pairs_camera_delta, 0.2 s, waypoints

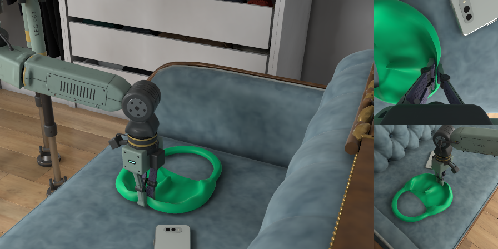R -97 167 1099, -2 88 48, -49 41 -77, 3. Camera 698, 2 -88 -48

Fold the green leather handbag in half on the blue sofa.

position x=-1 y=-10 z=-7 rotation rx=-0.1 ry=+0.0 rz=+0.0 grip=+2
